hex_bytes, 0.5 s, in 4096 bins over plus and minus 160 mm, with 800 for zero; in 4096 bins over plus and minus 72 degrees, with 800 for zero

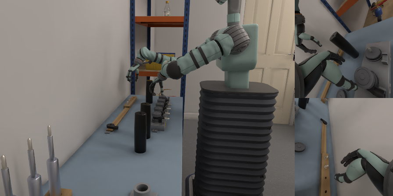R -92 281 1556, 1 100 -1, -78 0 -63, 34, tips 13 16 105, 18 62 105, 3 63 105. L 67 349 1489, 0 100 1, 73 0 -68, 70, tips 13 2 105, 18 -80 106, 3 -81 105. Base. Camera 451, 0 25 97, 100 -1 0

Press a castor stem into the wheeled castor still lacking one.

A06B5BAA98017F6A389438008008008008008008008008001079017F77FD801429214800800800800800800800800800800800800
